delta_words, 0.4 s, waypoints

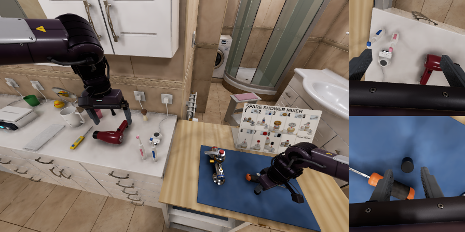R 415 661 230, 0 100 0, -96 0 -29, 44. L -227 329 345, 0 100 0, -100 0 0, 110. Base. Camera 731, 0 66 75, 100 0 0

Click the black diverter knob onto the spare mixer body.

R down 41 away 1 L right 0 tipaway 0 B500500500
